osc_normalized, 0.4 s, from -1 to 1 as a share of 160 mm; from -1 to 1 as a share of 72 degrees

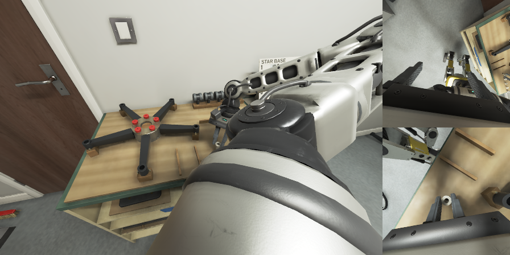R 156 -420 63, 2 34 -94, 100 -5 0, 23. L 295 235 485, 0 0 -100, 0 -100 0, 110. Base. Head -60 42. Camera 82 -73 449, 37 -64 -67, -87 -50 0

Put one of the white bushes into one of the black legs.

[0.449, 0.242, 0.212, 0.000, 0.000, 0.000, 0.99, 0.000, 0.000, 0.000, 0.000, 0.000, 0.000, -1.00, 0.000, 0.000, 0.000, 0.000, 0.000]
